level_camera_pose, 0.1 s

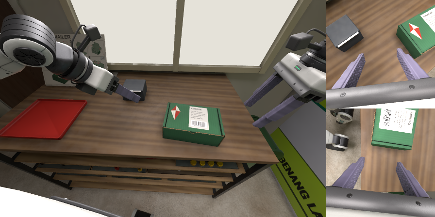R 289 283 263, -26 96 5, 17 -1 98, 80. L -130 275 345, 35 80 48, 83 -3 -56, 80. Base. Camera 459, 0 71 71, 100 0 0
R572571316474596505517499598080 L468569336535580548583497444080 B500500500

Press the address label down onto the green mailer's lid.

R577569314475597505517500598080 L468569336535581548583497444080
